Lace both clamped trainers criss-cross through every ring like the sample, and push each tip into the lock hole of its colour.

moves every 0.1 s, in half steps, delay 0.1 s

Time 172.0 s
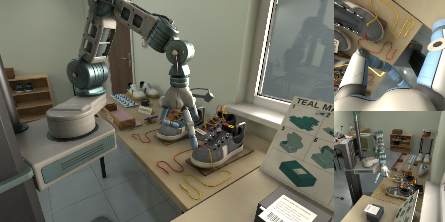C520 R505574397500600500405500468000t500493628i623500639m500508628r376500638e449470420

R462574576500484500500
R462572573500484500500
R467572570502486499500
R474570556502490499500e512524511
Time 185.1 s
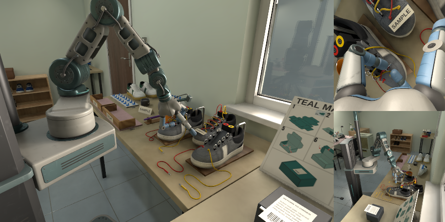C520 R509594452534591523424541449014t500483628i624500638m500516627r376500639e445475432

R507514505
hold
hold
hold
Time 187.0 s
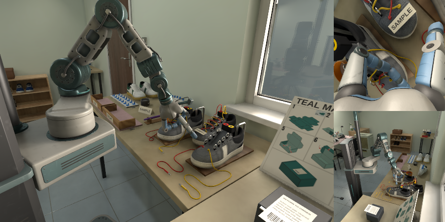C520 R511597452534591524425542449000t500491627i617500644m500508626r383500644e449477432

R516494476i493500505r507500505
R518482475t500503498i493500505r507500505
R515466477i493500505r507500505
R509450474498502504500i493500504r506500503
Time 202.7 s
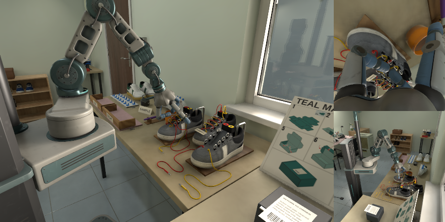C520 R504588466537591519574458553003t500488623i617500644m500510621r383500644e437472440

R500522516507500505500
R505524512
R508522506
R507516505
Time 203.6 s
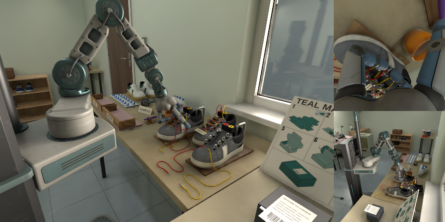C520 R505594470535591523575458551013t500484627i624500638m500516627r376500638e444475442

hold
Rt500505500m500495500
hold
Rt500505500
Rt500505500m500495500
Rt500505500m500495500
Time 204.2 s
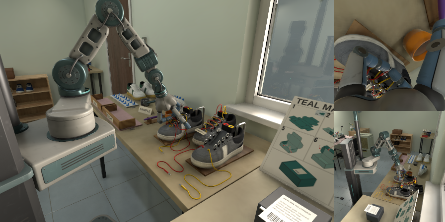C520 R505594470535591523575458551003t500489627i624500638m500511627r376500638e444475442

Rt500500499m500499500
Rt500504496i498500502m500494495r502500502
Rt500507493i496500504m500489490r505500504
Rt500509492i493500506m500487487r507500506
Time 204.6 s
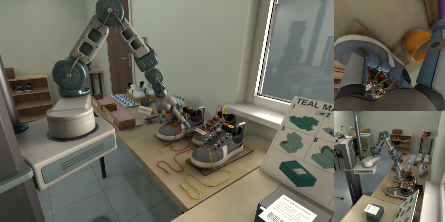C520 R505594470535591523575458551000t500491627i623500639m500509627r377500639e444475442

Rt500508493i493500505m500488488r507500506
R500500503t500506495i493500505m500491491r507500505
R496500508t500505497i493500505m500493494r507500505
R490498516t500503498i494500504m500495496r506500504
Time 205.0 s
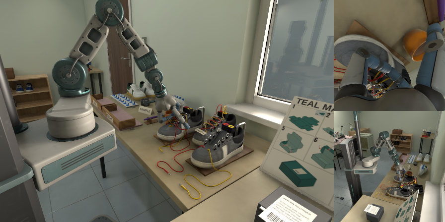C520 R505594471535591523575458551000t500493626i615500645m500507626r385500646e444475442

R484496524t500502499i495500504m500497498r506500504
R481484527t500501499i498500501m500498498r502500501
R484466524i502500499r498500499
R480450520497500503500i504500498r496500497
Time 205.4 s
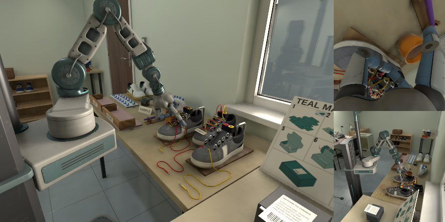C520 R501592476535591523575458551000t500493626i610500649m500507626r391500649e441474444

R469440516491498505500i503500499r498500498
R450436516481496511500i499500500
R427436512471492519500i502500498
R406440516468490521500
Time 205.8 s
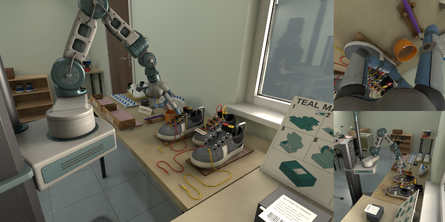C520 R493579479529595515576468556000t500493626i612500648m500507626r388500647e429469444

R392448520473488520500i501500499r499500500
R380458528481488518500i501500500r498500499
R371466533490486516500r498500499
R366470537494486515500i501500499r498500499
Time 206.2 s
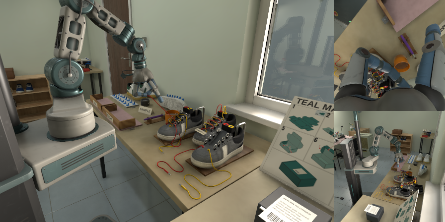C520 R468568483515599501574488566000t500493626i615500646m500507626r387500647e415465443

R365472538497486513500i502500498r498500499
R366472539497486513500i504500497e442498481
R365470538499486514500
R372472537499486511500r499500499
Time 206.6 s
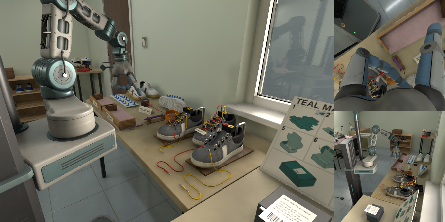C520 R439562491507600500567496574000t500493626i617500644m500507626r384500645e402464438

R386472533499488511500
R404474529499492508500
R426476523
R449480517
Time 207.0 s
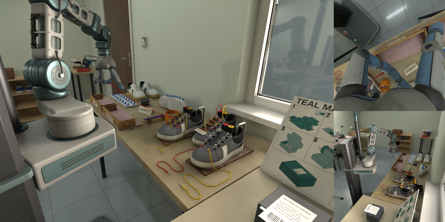C520 R416556498501600500562500578000t500493626i619500643m500507626r384500645e394463435

R468486511
R481490508r501500501
Rr502500501
Ri499500501r503500502
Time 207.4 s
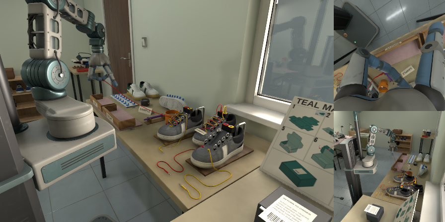C520 R410553500501600500562500578000t500493626i619500643m500507626r384500645e392463435

Rr503500502
Ri498500501r503500502
Rr503500502
Ri498500501
Ri494500504
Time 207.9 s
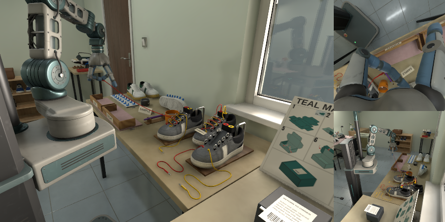C520 R410553500500600500562500578000t500493626i616500644m500507626r388500648e392463435

hold
hold
hold
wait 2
R515500496
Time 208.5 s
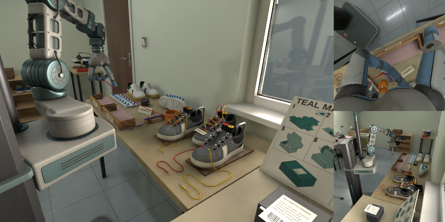C520 R410553500500600500562500578000t500493626i611500648m500507626r389500648e392463435

R535500489
R564502480500510500500
R587502474500524500500
R601508470500550500500
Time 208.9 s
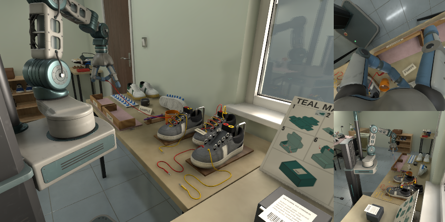C520 R415553499500600500563500578000t500493626i611500648m500507626r389500648e394463434

R605514469500576500500
R605518469500594500500
R604520468500602500500
R604520468500604500500i501500499r499500499
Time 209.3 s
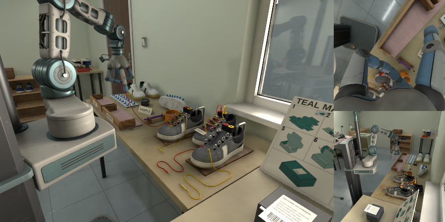C520 R439556492500600500593500536000t500493626i611500648m500507626r389500648e402463436

R604520468499606498500i502500499r498500499
R604520468499606498500i503500498r497500498e552514522
R605518469500606497500i503500498
R602518469502606499500r498500499
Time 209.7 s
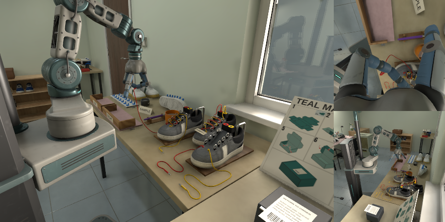C520 R461561485499600500591500459000t500493626i613500647m500507626r387500647e413465441

R605520469502606499500i502500499r498500499
R605522469500606500500
R602520469499606498500r498500498
R602520469499606498500r496500497
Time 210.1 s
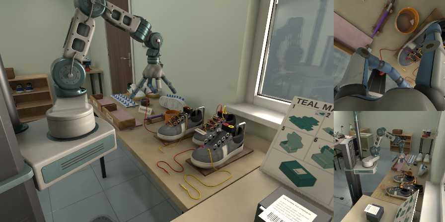C520 R481564479500600500543500410000t500493626i615500645m500507626r384500645e428468445

R602520469500606497500i501500499
R602520469502602499500e575532502
R599522472502594499500
R588526481499574498500
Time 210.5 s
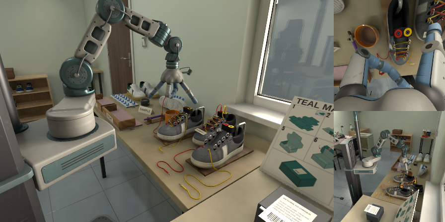C520 R506569471499600500458500409000t500493626i616500645m500507626r381500643e445474447

R576530491499550498500
R560532500502524499500
R542532504
R525530505i499500501
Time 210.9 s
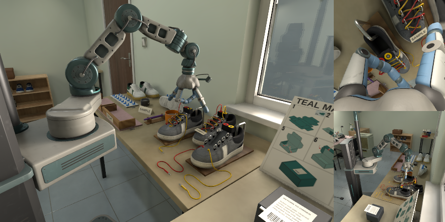C520 R521575469499600499426499433000t500493626i617500644m500507626r381500643e460481448

R511524504i498500501
R504514502i497500502r501500501
R502510499i497500502r502500502
Ri497500502
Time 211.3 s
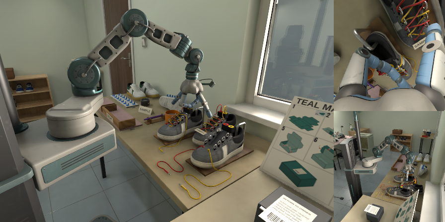C520 R526581469500600500426500433000t500493626i615500646m500507626r381500643e465484449

Ri497500502
hold
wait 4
Rm500499499
Rt500501500m500499500
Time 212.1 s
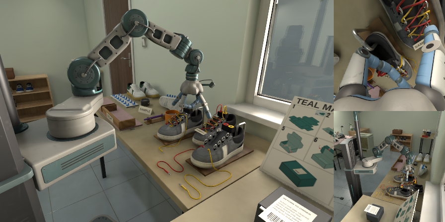C520 R526581469500600500426500433000t500493626i612500648m500507626r383500644e465484449

Rt500498500m500502500
Rt500496500m500504500
Rt500492500i503500498m500508500r498500499
Ri508500495r496500496
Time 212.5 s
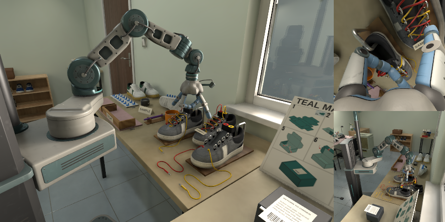C520 R526581469500600500426500433000t500490626i612500648m500510627r383500644e465484449

Ri510500493r495500495
Rt500498501i508500493r495500496
R495500504i505500495
R489500512r498500498
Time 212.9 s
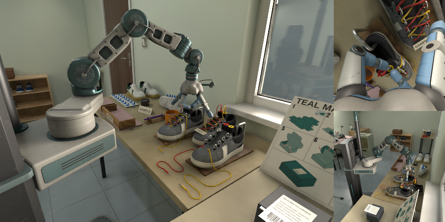C520 R526581469500600500426500433012t500485627i621500641m500515627r378500640e465484449

R483500520i502500498
R480502522r499500499
R483502517
hold
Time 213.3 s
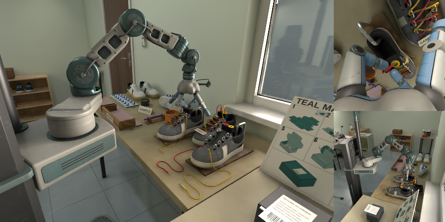C520 R522581473500600500426500433012t500484627i623500639m500515627r376500639e463484450

hold
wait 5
Rt500505500m500495500
hold
Rt500505500
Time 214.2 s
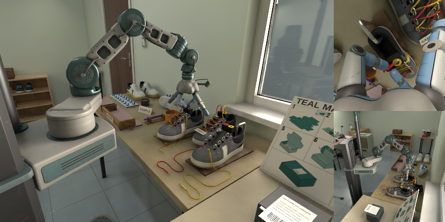C520 R522581474500600500426500433010t500485627i624500639m500515627r376500639e462484451

Rt500505500m500495500
Rt500505500m500495500
hold
Rt500500499m500498498
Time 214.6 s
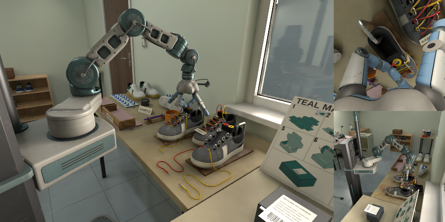C520 R522582474500600500426500433000t500492627i624500639m500509627r376500639e462484451

Rt500500498i498500502m500498497r502500502
R500498500t500503498i497500503m500496497r503500503
R500492500i496500503r504500504
R495490497503500495500i497500503
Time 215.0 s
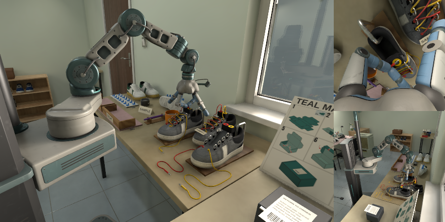C520 R522581474500600500426500433000t500492627i622500640m500508627r378500640e462484451

R481490490511498488500t500503497i497500503m500496496r503500503
R462498480522496479500i494500505m500495496r503500502
R443512467532494470500t500504496i496500503m500494495r503500502
R438522463537492466500r503500503
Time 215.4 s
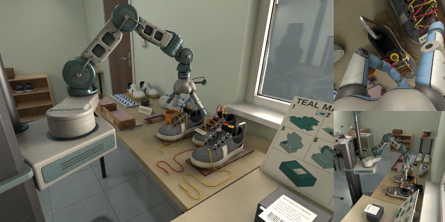C520 R519580473506600506427508432000t500493628i619500643m500508628r381500643e454479446

R448526473532492470500i498500501m500493494r507500505
R472530485522494479500i495500503r507500505
R496534495508494488500t500505495i493500505m500492493r505500503e504516486
R507528502502494496500i493500505r505500503
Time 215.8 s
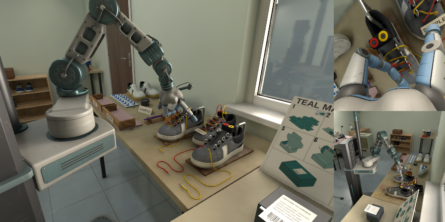C520 R508585467527591531437541434000t500493628i613500647m500508628r388500648e442474435

R508518504499496498500i493500504m500492492r506500504
R508510501m500491492r507500504
Rt500506494i496500502m500491491r506500504
Ri494500503r504500502
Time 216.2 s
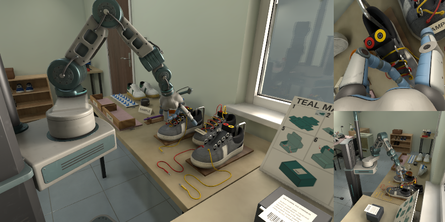C520 R510590467529590532440543433000t500493628i605500652m500508628r394500652e445477435

Ri494500503r504500502
hold
hold
R503500497501504502500i498500501r503500501
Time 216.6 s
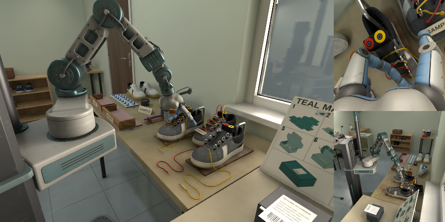C520 R510590467529590532440543433000t500493628i599500655m500508628r399500655e445477435

R508498494503508503500
R514498491505514503500
R515498490507518505500
R517500489507520505500
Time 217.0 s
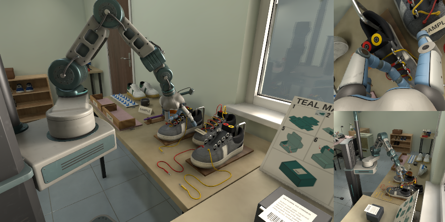C520 R511590466529590532435543437000t500493628i598500656m500508628r402500656e446477435

R517500489505520503500
R512500490505518503500
R508500491504514502500
R506502495503508500500
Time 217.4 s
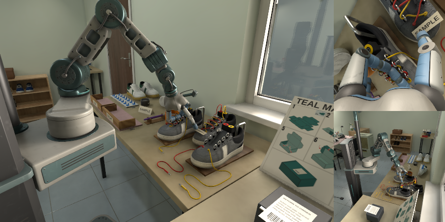C520 R515589464531590532426544449000t500493628i598500656m500508628r402500656e448477434

hold
R500500500
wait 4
Rt500504496m500494495
Rt500501499m500499499
Rt500498500m500502500
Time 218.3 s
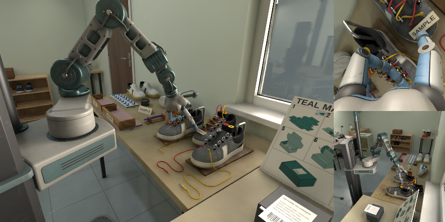C520 R515590463532589532424544452000t500493628i598500656m500508628r402500656e448478434

Rt500496500m500504500
Rt500491500i505500498m500508500r495500498
Ri514500492r485500491
Ri517500490m500504500r482500489
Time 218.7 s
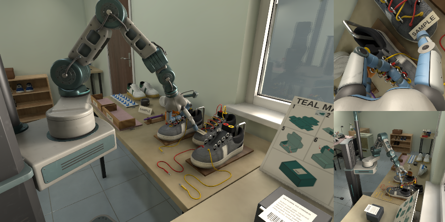C520 R515590463532589532424544452005t500488628i599500655m500512628r402500655e448478434

Rt500498500i518500487r483500489
R499496498i513500490r487500490
R497488497i509500492r491500493
R493482495i506500496
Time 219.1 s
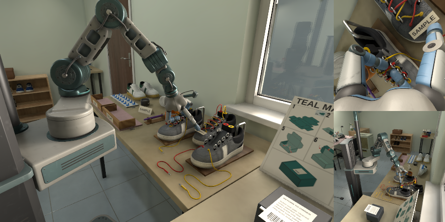C520 R515589463532589532424544452014t500483628i618500643m500516628r381500643e448477434

R492476491498502501500r497500497
R497480487494502500500t500501500
R507494481489500496500
R516508482488500495500
